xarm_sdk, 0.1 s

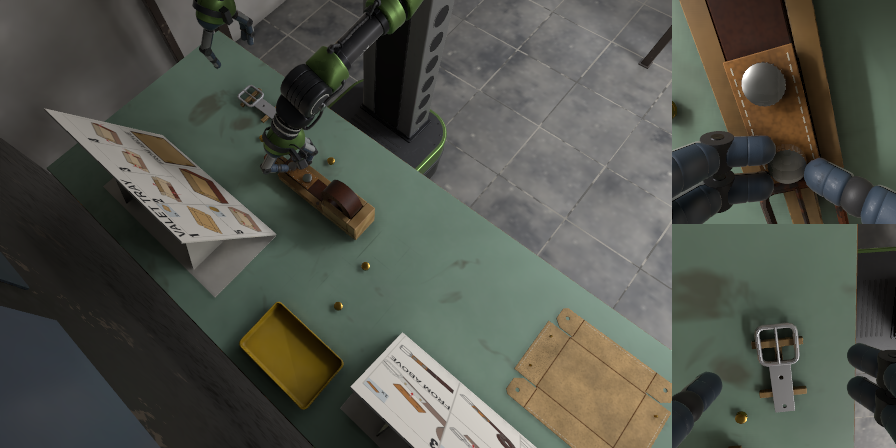R 416 -103 150, -2 0 -100, -100 -3 2, 80, tips 0 -49 146, 12 48 147, -12 48 147. L 504 174 35, -2 1 -100, 95 -31 -2, 16, tips 0 20 129, 12 -13 131, -12 -13 131. Base. Camera 766 637 903, -24 -31 -92, -69 72 -6
right.set_servo_cartesian([416.3, -102.6, 150.1, 178.8, 0.2, -88.5])
right.set_gripper_position(538)
right.move_thumb(0.0, -48.8, 145.8)
right.move_index(11.5, 48.1, 147.0)
right.move_middle(-11.5, 48.1, 147.0)
left.set_servo_cartesian([504.0, 174.0, 35.4, -178.7, 0.0, 72.1])
left.set_gripper_position(108)
left.move_thumb(0.0, 20.1, 128.7)
left.move_index(11.5, -13.4, 130.6)
left.move_middle(-11.5, -12.7, 130.6)
base.move(0.0, 0.0, 0.0)

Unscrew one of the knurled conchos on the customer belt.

right.set_servo_cartesian([416.3, -102.4, 150.1, 178.8, 0.2, -88.5])
right.set_gripper_position(542)
right.move_thumb(0.0, -49.3, 145.9)
right.move_index(11.5, 48.4, 147.0)
right.move_middle(-11.5, 48.4, 147.0)
left.set_servo_cartesian([505.0, 174.2, 39.7, -178.7, 0.1, 45.6])
left.set_gripper_position(181)
left.move_thumb(0.0, 25.1, 128.7)
left.move_index(11.5, -21.4, 130.6)
left.move_middle(-11.5, -21.7, 130.6)
base.move(0.0, 0.2, 0.0)
